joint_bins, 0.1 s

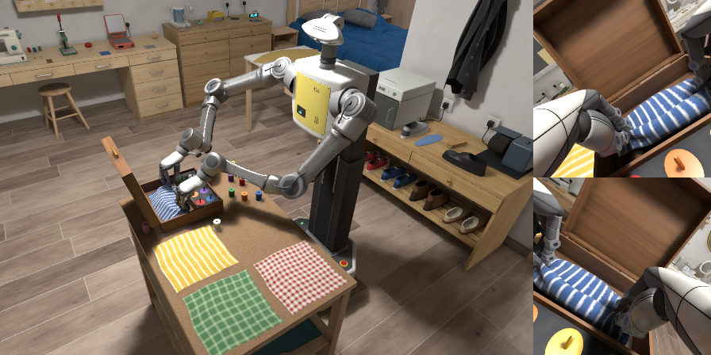R joints 43 56 -73 99 11 -45 85, 695 -265 64, 17 7 -98, 99 1 17, 0, tips 18 47 132, 27 57 137, 7 57 135, -11 52 131. L joints 39 -1 -49 74 -11 -70 65, 694 -94 63, 17 -7 -98, -99 -1 -17, 0, tips 19 -52 132, 29 -61 137, 6 -59 134, -11 -53 131. Torso joints 778. Base. Camera 1045 1047 1054, -45 -67 -59, -84 54 2

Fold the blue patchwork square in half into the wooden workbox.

130 129 126 129 131 128 128 0 128 128 128 128 128 128 128 128 128 128 128 128 128 128 129 128 130 127 127 0 128 128 128 128 128 128 128 128 128 128 128 128 128 128 128 128
